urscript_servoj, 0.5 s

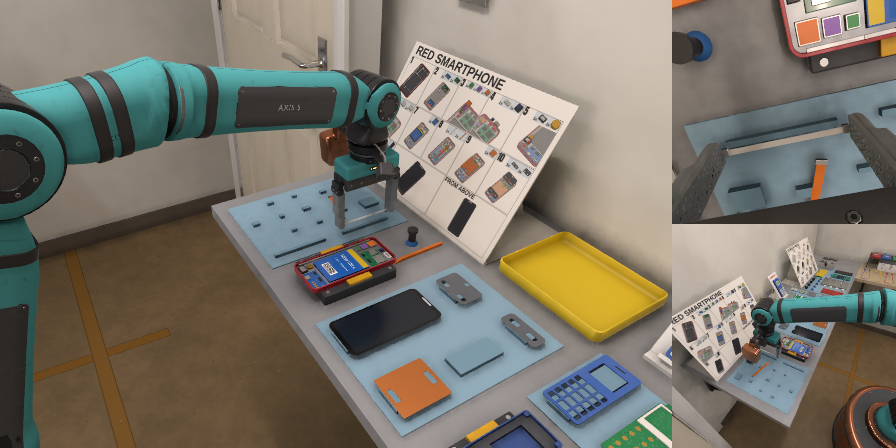R joints -2 13 91 0 76 -78, 786 20 36, 0 0 -100, -98 17 0, 101. Camera 195 -589 594, 53 63 -57, 76 -65 0
servoj([-0.0272, 0.2298, 1.5908, -0.0005, 1.3204, -1.3697])
rq_move(21)

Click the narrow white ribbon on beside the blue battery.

servoj([0.0532, 0.0659, 1.7695, -0.0064, 1.3015, -1.4487])
rq_move(28)
